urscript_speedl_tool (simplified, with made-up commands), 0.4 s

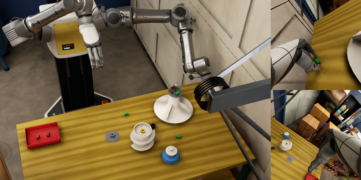R -159 1016 1225, 0 100 0, 33 0 -95, 104, tips 9 -10 133, 25 112 135, 7 113 135, -11 113 131. L 437 1520 1436, 0 100 0, -66 0 75, 18, tips 15 -26 134, 17 -74 135, 7 -47 80, -11 -44 71. Base. Camera 1544, 1 70 71, 100 -1 0

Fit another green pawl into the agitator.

right: speedl(in_tool([0.000, 0.000, 0.000, 0.00, 0.00, 0.00]), a=5)
right: rq_move(0)
right: set_thumb([0.000, 0.000, 0.000])
right: set_index([0.000, 0.000, 0.000])
right: set_middle([0.000, 0.000, 0.000])
right: set_ring([0.000, 0.000, 0.000])
left: speedl(in_tool([0.000, -0.001, 0.010, 0.00, 0.00, 0.00]), a=5)
left: rq_move(232)
left: set_thumb([0.002, -0.012, 0.000])
left: set_index([0.001, 0.011, 0.000])
left: set_middle([0.000, 0.000, 0.000])
left: set_ring([0.000, 0.000, 0.000])
set_base([0.000, 0.000, 0.000])
